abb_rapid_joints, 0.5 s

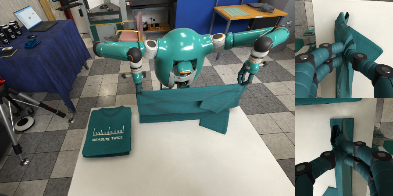R joints 90 98 -50 122 -68 99 50, 373 -325 251, -1 0 -100, -100 0 1, 0, tips 0 -10 145, 12 4 146, -12 4 146. L joints 105 94 -65 124 -67 96 56, 375 285 250, -1 0 -100, 100 -1 -1, 0, tips 0 11 146, 12 -8 147, -12 -7 147. Torso joints 441. Base. Camera 1003 -290 829, -70 1 -71, 7 100 -6
T_ROB_R: MoveAbsJ [89.8,98.2,-49.6,122.0,-68.2,98.8,50.2], vmax, fine, tool0;
T_ROB_R: g_MoveTo 0.0;
T_ROB_R: Set_thumb [0.0,-9.8,145.1];
T_ROB_R: Set_index [11.5,3.9,146.2];
T_ROB_R: Set_middle [-11.5,3.8,146.5];
T_ROB_L: MoveAbsJ [105.0,93.5,-64.6,123.9,-67.4,96.1,56.2], vmax, fine, tool0;
T_ROB_L: g_MoveTo 0.4;
T_ROB_L: Set_thumb [0.0,10.5,146.4];
T_ROB_L: Set_index [11.5,-7.5,147.1];
T_ROB_L: Set_middle [-11.5,-6.5,146.6];
Set_torso [441.0];
Set_base [0.0,0.0,0.0];

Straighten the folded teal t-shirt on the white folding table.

T_ROB_R: MoveAbsJ [91.2,98.3,-48.4,121.2,-66.5,101.0,50.3], vmax, fine, tool0;
T_ROB_R: Set_thumb [0.0,19.5,126.8];
T_ROB_R: Set_index [11.5,-19.1,132.9];
T_ROB_R: Set_middle [-11.5,-20.1,133.0];
T_ROB_L: MoveAbsJ [106.5,93.7,-63.3,123.2,-65.6,98.3,56.5], vmax, fine, tool0;
T_ROB_L: g_MoveTo 0.0;
T_ROB_L: Set_thumb [0.0,-22.5,124.9];
T_ROB_L: Set_index [11.5,18.4,132.3];
T_ROB_L: Set_middle [-11.5,17.8,132.7];
Set_base [-0.1,0.3,0.0];
